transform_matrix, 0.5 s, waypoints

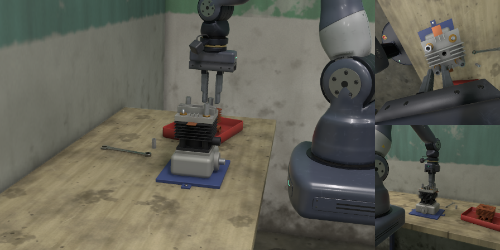R 380 -138 953, 1 -1 -100, 100 -6 1, 21. Base. Camera 203 1101 1238, 18 -94 -27, -98 -20 3
matrix: 0.064 0.998 0.008 0.380 0.998 -0.064 -0.005 -0.138 -0.005 0.009 -1.000 0.953; gripper: 0.021
base: 0.000 0.000 0.000

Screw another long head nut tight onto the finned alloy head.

matrix: -0.843 0.538 0.005 0.381 0.538 0.843 -0.005 -0.138 -0.006 -0.001 -1.000 0.953
